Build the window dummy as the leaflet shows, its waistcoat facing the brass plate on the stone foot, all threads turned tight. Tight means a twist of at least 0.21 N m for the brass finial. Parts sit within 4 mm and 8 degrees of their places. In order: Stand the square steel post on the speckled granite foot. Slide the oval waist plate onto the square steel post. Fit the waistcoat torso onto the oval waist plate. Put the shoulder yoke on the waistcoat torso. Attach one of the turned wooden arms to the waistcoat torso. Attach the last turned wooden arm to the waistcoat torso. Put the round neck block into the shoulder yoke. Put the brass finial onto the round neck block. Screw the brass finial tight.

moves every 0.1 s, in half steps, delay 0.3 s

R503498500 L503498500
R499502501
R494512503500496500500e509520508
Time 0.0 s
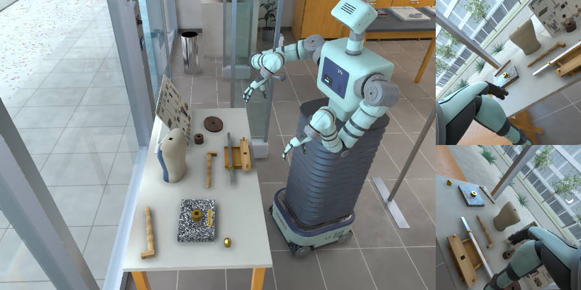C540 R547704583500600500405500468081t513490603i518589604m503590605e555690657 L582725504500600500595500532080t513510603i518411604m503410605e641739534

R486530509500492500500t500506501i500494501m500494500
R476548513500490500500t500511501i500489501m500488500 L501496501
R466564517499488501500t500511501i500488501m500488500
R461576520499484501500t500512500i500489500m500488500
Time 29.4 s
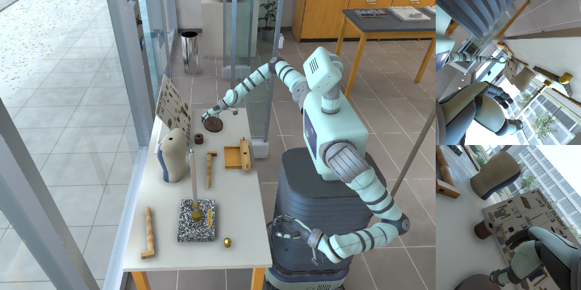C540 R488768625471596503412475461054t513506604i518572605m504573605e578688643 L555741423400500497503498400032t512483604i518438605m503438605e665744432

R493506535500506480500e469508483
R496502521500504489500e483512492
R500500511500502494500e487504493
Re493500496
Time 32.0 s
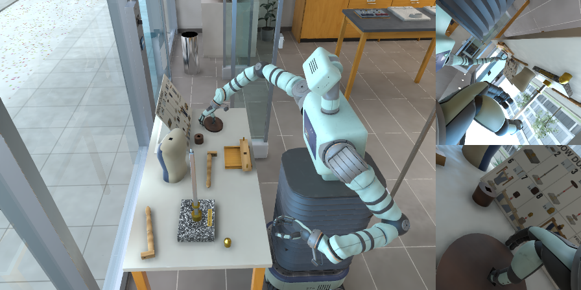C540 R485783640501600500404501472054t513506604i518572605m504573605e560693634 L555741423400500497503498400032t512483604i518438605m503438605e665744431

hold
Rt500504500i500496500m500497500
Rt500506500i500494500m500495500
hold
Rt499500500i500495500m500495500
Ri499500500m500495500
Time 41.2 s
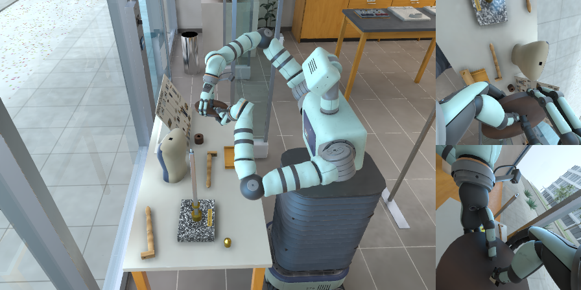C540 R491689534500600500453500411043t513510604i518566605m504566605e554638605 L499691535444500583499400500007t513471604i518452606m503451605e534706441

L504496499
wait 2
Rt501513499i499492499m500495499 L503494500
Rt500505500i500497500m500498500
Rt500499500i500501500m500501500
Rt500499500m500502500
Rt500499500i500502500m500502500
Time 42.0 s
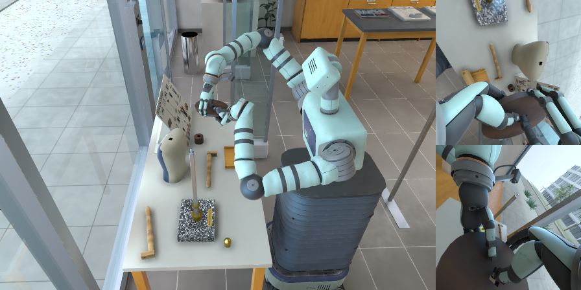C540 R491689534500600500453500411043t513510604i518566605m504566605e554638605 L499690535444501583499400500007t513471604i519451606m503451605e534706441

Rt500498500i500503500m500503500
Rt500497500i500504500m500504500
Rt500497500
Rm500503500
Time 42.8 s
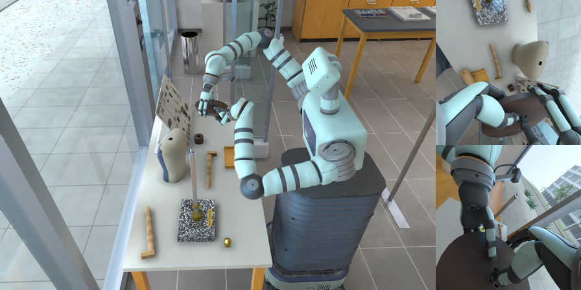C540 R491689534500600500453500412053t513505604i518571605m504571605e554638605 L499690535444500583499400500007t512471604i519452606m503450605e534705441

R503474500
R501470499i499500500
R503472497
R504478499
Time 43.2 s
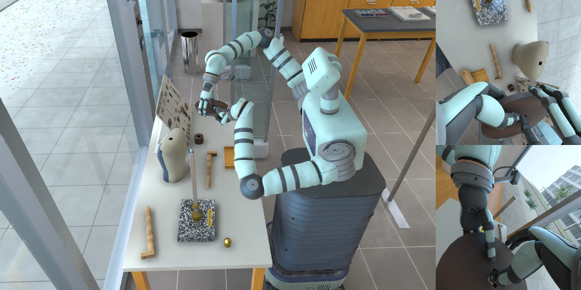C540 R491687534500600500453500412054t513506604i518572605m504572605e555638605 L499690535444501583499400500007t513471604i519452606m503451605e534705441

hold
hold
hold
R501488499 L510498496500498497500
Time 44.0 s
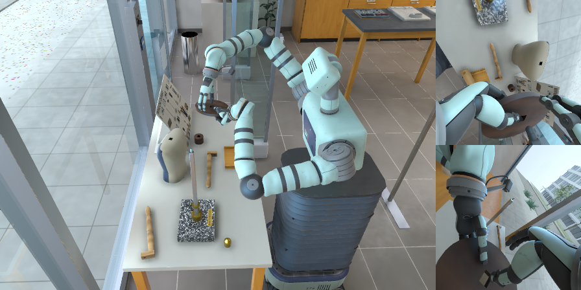C540 R491681535500600500453500411054t513506604i517572605m504572605e556636604 L500690535444501583498400500007t513471604i519452606m503451605e534705441

R507502527476488502500 L548482463507478479500e501472473
R510516532470486502500 L545476457507474482500
R510524535466484500500 L538470453506470486500
R513526532467484499500 L531466449504468490500
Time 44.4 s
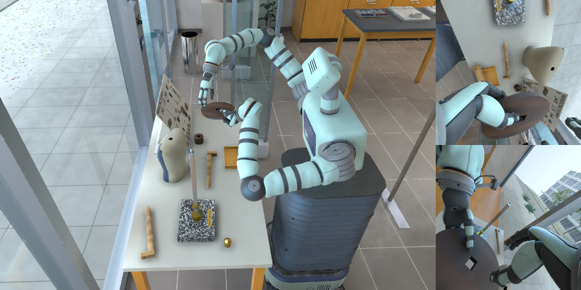C540 R492677536500600493456494410054t513506604i517572605m504572605e557638607 L508690530437505577486401495007t513471604i519452606m503451605e534702437

R516526530467484499500 L523464447504466493500
R519526527467486496500 L516464446503464494500
R520524525466486495500 L511466449500464497500
R523524522466486495500 L505468452500464500500
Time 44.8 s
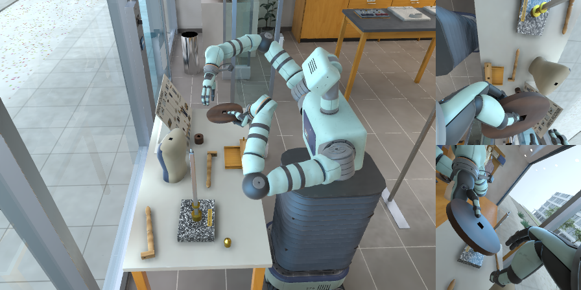C540 R494682543501595470467472410054t513506604i517572605m504572605e558650620 L515685519422510562477404486007t513471604i519452606m503451605e535690429

R526526522467486496500 L501470453500464500500e518444484
R530526521467488496500 L497474455497464500500e518446490
R534528519466490495500 L494476458497464500500e518448493
R541532521466492495500 L490478459497464503500
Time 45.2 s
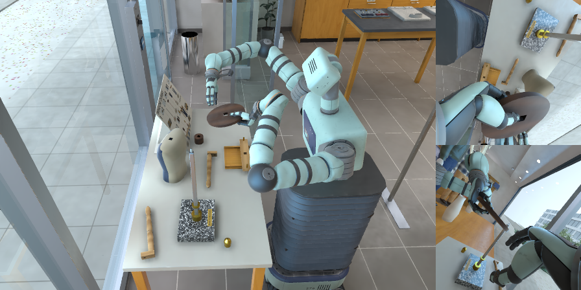C540 R498688548508585447475450417054t513506604i517572605m504572605e560661628 L517678508409511539479404479007t513471604i519452606m503451605e539675423

R548536522467492496500e521528521 L487482462496464501500
R558542523467496499500 L485484463494464503500
R567550526469500503500 L483486463494462503500
R574558530475506506500 L480488466493464501500
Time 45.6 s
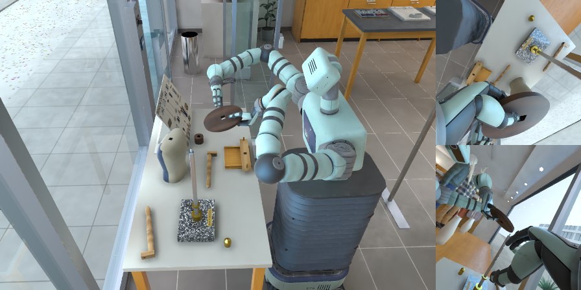C540 R505694553515568428479431430054t513506604i517572605m504572605e564670634 L514674498401511513486404476007t513471604i519452606m503451605e543663421

R580564533482512507500 L477490469493464501500
R580566533489516509500 L476494471493464501500
R578566532497520509500 L474496472492466500500
R577566533506522508500 L470498473492466500500
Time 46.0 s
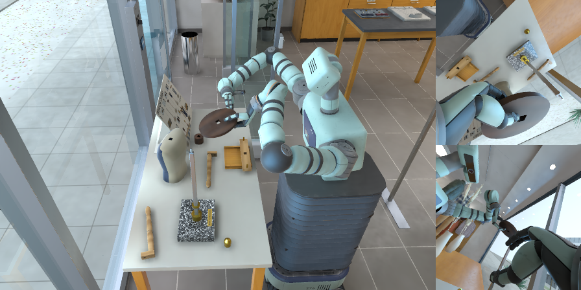C540 R519705558513550415480417448054t513506604i517572605m504572605e574674639 L510671489402509485494403478007t513471604i519452606m503451605e546653422

R575566535511524508500 L469498472492466500500
R571566536516526507500 L469502475493466499500t502484494i498513494
R568566536521526504500 L466504478493466499500
R563564533525524503500 L462506479490466499500
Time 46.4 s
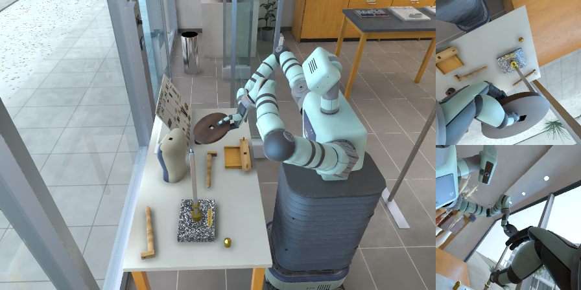C540 R537722567493548412477414455054t513506604i517572605m504572605e590673643 L503671482411507456500401484007t513471604i519452606m503451605e548646429

R558560532525524500500 L460510481490466496500
R555558532527524498500 L459512482490466496500
R551556531527524498500 L459512482491466497500
R547550526525522497500 L463510483491470497500e481518545
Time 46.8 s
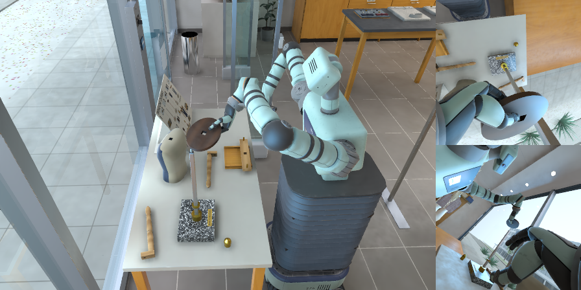C540 R549735574476558422470419449054t513506604i517572605m504572605e597669643 L496672477423505436502401490007t513471604i517452605m503452604e547644435

R543542522521518496500 L470508485491476497500
R531530517516512498500 L479506487496484499500
R518516510510508498500 L489502492497490500500
R510506504
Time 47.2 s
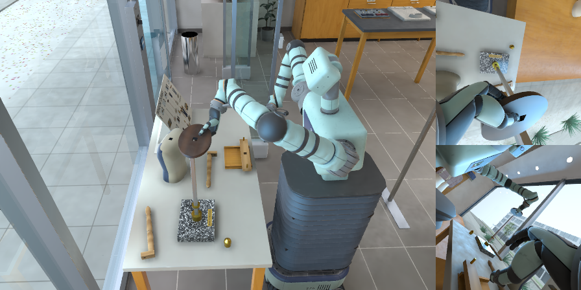C540 R559748582464572440459430441054t513506604i517572605m504572605e602667643 L487675473443502418501400497007t513471604i517452605m503452604e544645446

R506500500 L501498499500498500500
L501498499
hold
hold
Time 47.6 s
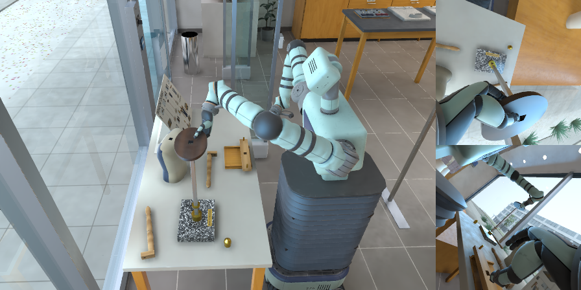C540 R564754585461577449454436439054t513506604i517572605m504572605e602667643 L483676471450500413500400500007t513471604i517452605m503452604e542647450

Lt501484494i500512495m501504498
hold
hold
L503500497497500500500
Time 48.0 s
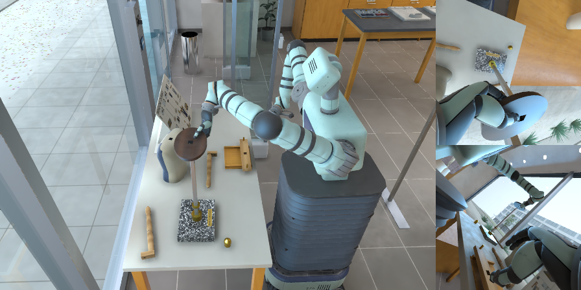C540 R564754585462577448454436439054t513506604i517572605m504572605e602667643 L483676471451500413500400500007t513471604i517452605m503452604e542647450

L503504497494498500500
L503510497492498500500
L501514496490496502500
L501512496490496502500
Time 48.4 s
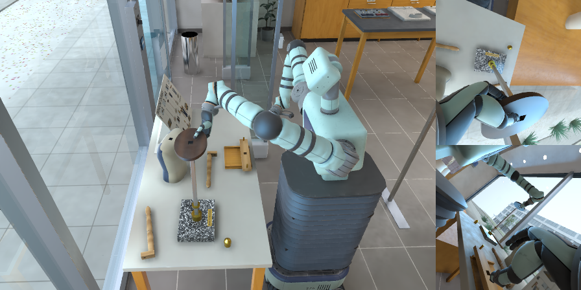C540 R564754585462577448454436439054t513506604i517572605m504572605e602667643 L483676471451499413500400501007t513471604i517452605m504451604e542647451

L501506499
R501498499501502501500 L503500497497500500500
L503498497
R503496497500500500500
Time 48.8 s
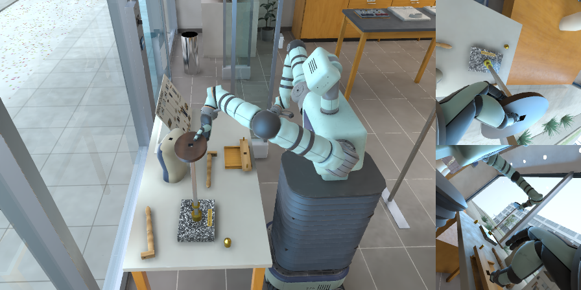C540 R564754585462577448454436439054t513506604i517572605m504572605e602667643 L483679471453493412500400508007t513471604i517452605m504451604e541648453

hold
hold
L503498497501500504500
L503502497503500506500
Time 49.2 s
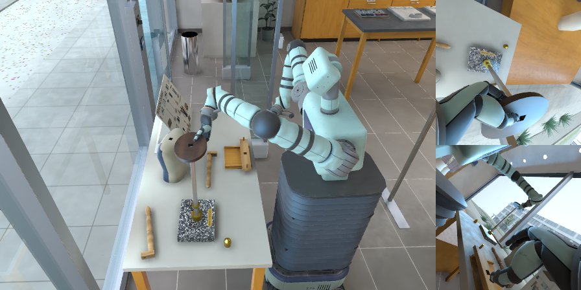C540 R564754585461577449453436439054t513506604i517572605m504572605e602667643 L483680471453492412500400509007t513471604i517452605m504451604e541648454

L503510497503500506500
L504516499503500506500
L504518499
L503518497
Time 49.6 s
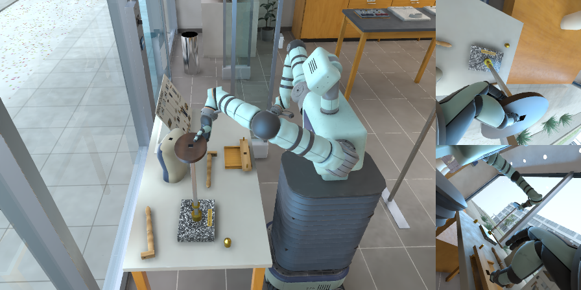C540 R564754585461577449453436439054t513506604i517572605m504572605e602667643 L483681471453492412503400508007t513471604i517452605m504451604e541648453

L503514497
L501508499501500501500
hold
hold
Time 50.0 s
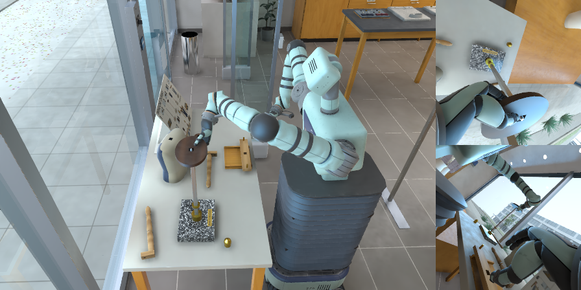C540 R564754585461577449453436439054t513506604i517572605m504572605e602667643 L483685471453492412505400507007t513471604i517452605m504451604e540650452

hold
L503510497
L503526497
L503548497
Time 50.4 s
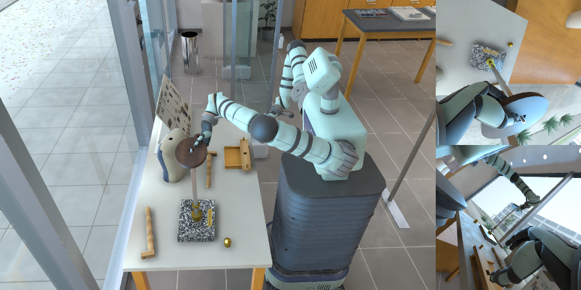C540 R564754585461577449453436439054t513506604i517572605m504572605e602667643 L483686471453492412505400506007t513471604i517452605m504451604e540651452

L503566497
L503576497
L504580499
L504580499
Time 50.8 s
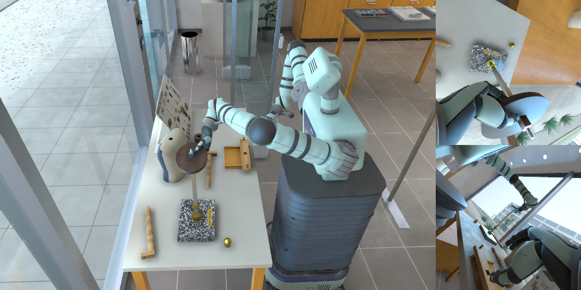C540 R564754585461577449453436439054t513506604i517572605m504572605e602667643 L483694471454492412505400506007t513471604i517452605m504451604e538654452

L503580497
L503582497
L503582497
L503580497
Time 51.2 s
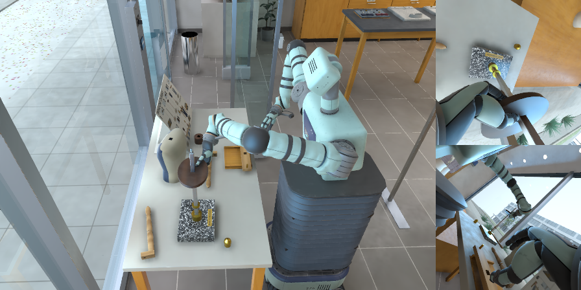C540 R564754585461577449453436439054t513506604i517572605m504572605e602667643 L483713471454492412505400507007t512471604i517452605m504451604e535663453

L503578497t502483494i500511496m500504499
L504580499
L504580499
L503574497
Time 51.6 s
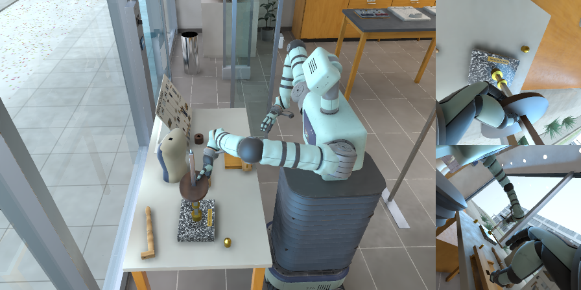C540 R564754585461577449453436439054t513506604i517572605m504572605e602667643 L483731470454492412505400507007t512471604i517452605m504451604e532676455

L503566497
L503550497
L503534497
L503520497
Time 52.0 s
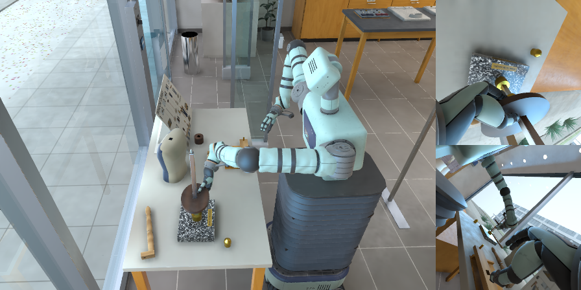C540 R564754585461577449453436439054t513506604i517572605m504572605e602667643 L483749470454492412505400507007t512471604i518452606m503451605e531689457

L503506497
L503502497
Lt502487496i499509497m500503499
Lt501495499i500503499m500501500
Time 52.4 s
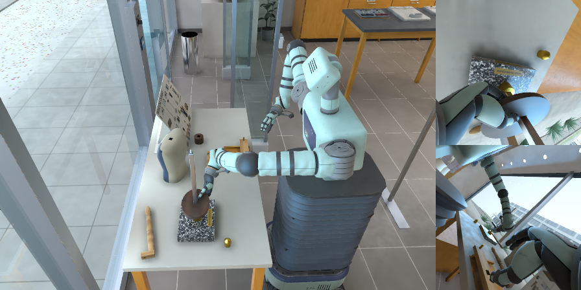C540 R564754585461577449453436439054t513506604i517572605m504572605e602667643 L483756470453492412506400507007t513471604i518452605m503451605e531696459

Lt500500499i500499500m500499500
Lt500500499i500498500m500498500
Lt500500499i500497500m500497500
Lt500500499i500496500m500496500
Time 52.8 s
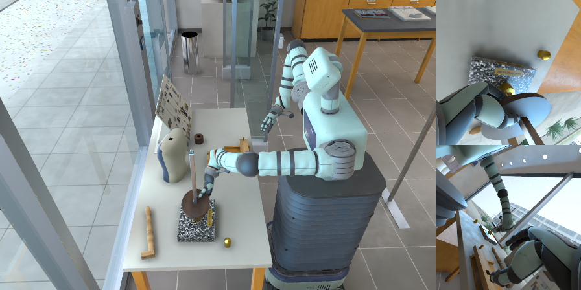C540 R564754585461577449453436439054t513506604i517572605m504572605e602667643 L483756470453492412506400507008t513473605i518453605m503452605e532696459

Lt500503500i500492500m500494500
Lt500507500i500491500m500492500
hold
Lt500503500
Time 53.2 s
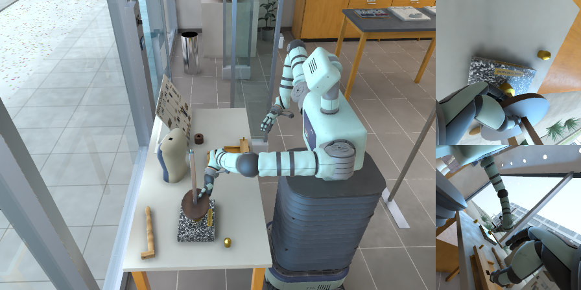C540 R564754585461577449453436439054t513506604i517572605m504572605e602667643 L483757470453492412505400506014t512476604i518449605m503448605e531696459

Li499498500
hold
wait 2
Rt500499500i500502500
Rt500490500i500512498m500507499
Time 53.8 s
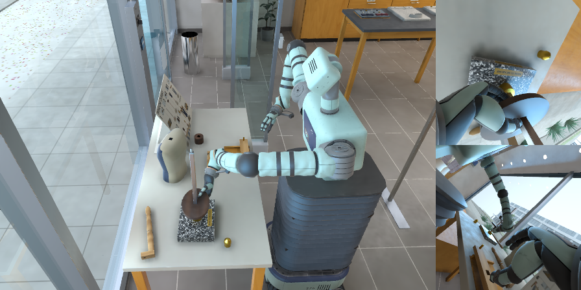C540 R564754585461577449453436439054t513506604i517572605m504572605e602667643 L483757470453492412505400506027t512481604i517441605m503441605e531696459

Rt499477496i500526492m500520496
Rt500469489i500530489m500529491
Rt499473486i500527486m500529488
Rt500482487m500519491
Rt501491492m500512492
Rm500506496
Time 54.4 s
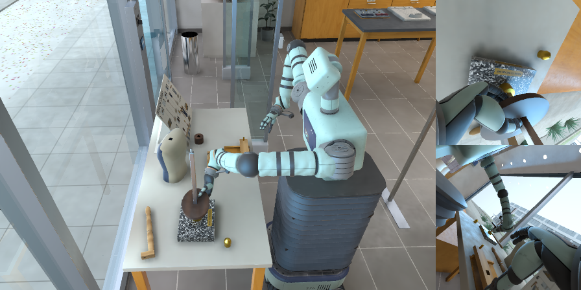C540 R564754585461577449453436439081t512482600i517598598m504594600e602667643 L483757470453492412505400506027t512481604i517441605m503441605e531696459

hold
L504496501
L507498510
L513500521
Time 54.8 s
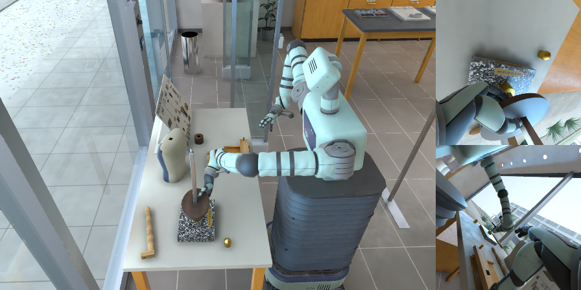C540 R564754585461577449453436439081t513469590i518610590m503610591e602667643 L483757470453492412505400506027t512481604i517441605m503441605e531696459

L520500531
L524500541
L529500551501500501500
L527498549504496504500t500505500i500494500m500494500
